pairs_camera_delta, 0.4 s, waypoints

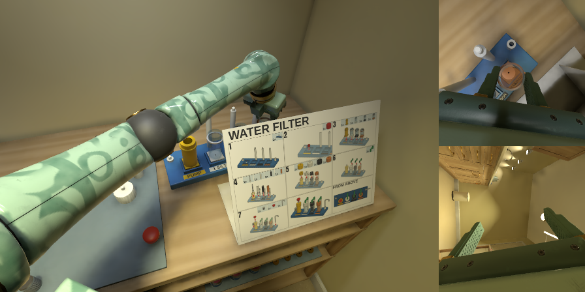R 113 746 218, -77 20 -61, 45 -51 -73, 110. L 147 -88 670, 26 42 87, 77 45 -45, 44. Base. Camera 1425, 0 -71 -71

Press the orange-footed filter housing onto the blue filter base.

L: position x=+0 y=+11 z=+11 grip=-11 | base forward=+0 left=+0 turn_left=+0.0
